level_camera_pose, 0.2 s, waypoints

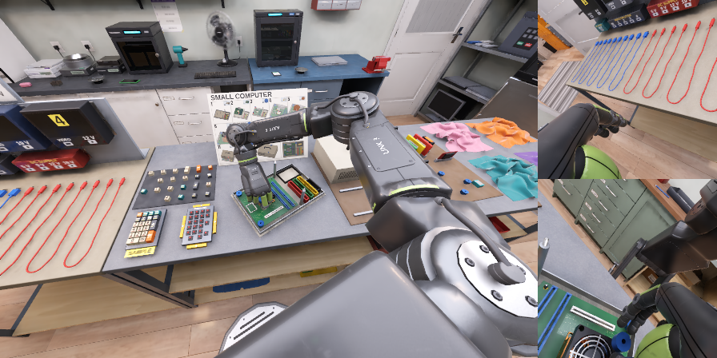R -23 492 351, 0 100 0, 44 0 -90, 28, tips 15 25 124, 24 68 125, 6 68 126, -10 41 63, -22 40 57. L -567 354 -12, 1 100 0, 89 -1 -46, 96, tips 15 12 123, 21 -106 124, 4 -106 125, -13 -107 122, -28 -104 102. Base. Head -28 48. Camera 573, 0 74 67, 100 0 0
R494623338500600500544500410028t500500500i500500500m500500500r500500500l500500500 L358589247501600500589499454096t500500500i500500500m500500500r500500500l500500500 B500500500 E500500

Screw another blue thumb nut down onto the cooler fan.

R494623338500600500579501439027r500500502l500500501 L358589247500600500589500454096
